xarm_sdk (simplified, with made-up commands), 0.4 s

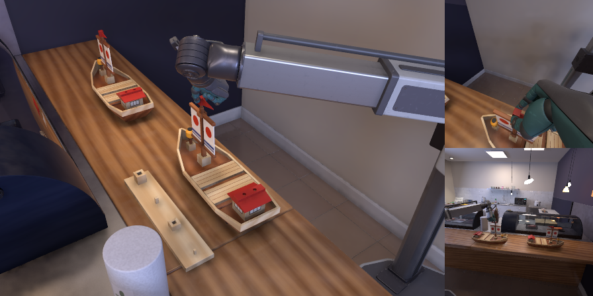R 539 -591 273, 11 -50 -86, -99 1 -14, 0, tips 15 38 121, 16 63 122, 7 33 70, -8 28 64, -17 31 56. Base. Camera 1035 180 787, -48 -65 -60, -81 59 0
arm.set_servo_cartesian([539.3, -590.7, 272.9, -171.0, -29.8, -95.1])
arm.set_gripper_position(0)
arm.move_thumb(14.9, 38.0, 121.3)
arm.move_index(15.5, 63.5, 122.4)
arm.move_middle(6.7, 32.7, 70.0)
arm.move_ring(-7.7, 28.2, 64.5)
arm.move_little(-16.6, 30.7, 56.3)
base.move(0.0, 0.0, 0.0)

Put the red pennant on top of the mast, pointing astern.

arm.set_servo_cartesian([539.2, -590.7, 264.1, -171.0, -29.8, -95.1])
arm.move_thumb(16.1, 49.0, 117.1)
arm.move_index(16.5, 52.9, 119.8)
arm.move_middle(6.6, 32.3, 70.5)
arm.move_ring(-7.8, 28.4, 63.4)
arm.move_little(-16.3, 30.5, 57.6)
base.move(0.0, 0.1, 0.0)
